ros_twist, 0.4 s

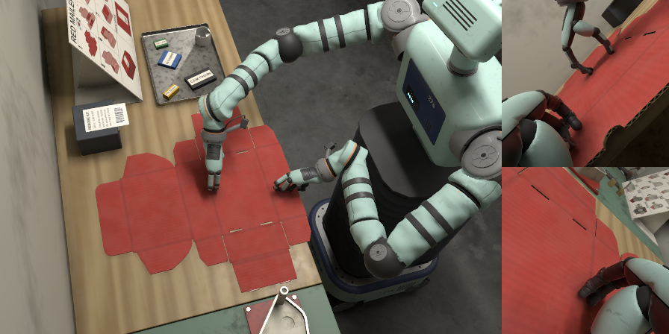R 620 -46 15, 1 1 -100, 34 94 1, 48, tips 13 8 104, 18 68 106, 4 69 105. L 442 29 -8, 38 0 -93, -93 0 -38, 28, tips 13 -11 91, 13 -68 91, 5 -36 62. Base. Camera 798 652 1216, -20 -50 -85, -96 28 6

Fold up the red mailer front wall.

right_twist: {linear: {x: 0.000, y: 0.000, z: 0.000}, angular: {x: 0.00, y: 0.00, z: 0.00}}
right_gripper: {position: 0.051}
right_thumb: {thumb_x: 0.000, thumb_y: 0.000, thumb_z: 0.000}
right_index: {index_x: 0.001, index_y: 0.003, index_z: 0.001}
right_middle: {middle_x: 0.000, middle_y: 0.003, middle_z: 0.001}
left_twist: {linear: {x: 0.054, y: 0.000, z: 0.101}, angular: {x: 0.00, y: 0.40, z: 0.00}}
left_gripper: {position: 0.028}
left_thumb: {thumb_x: 0.000, thumb_y: 0.000, thumb_z: 0.000}
left_index: {index_x: 0.000, index_y: 0.000, index_z: 0.000}
left_middle: {middle_x: 0.000, middle_y: 0.000, middle_z: 0.000}
cmd_vel: {linear: {x: 0.000, y: 0.000}, angular: {z: 0.000}}
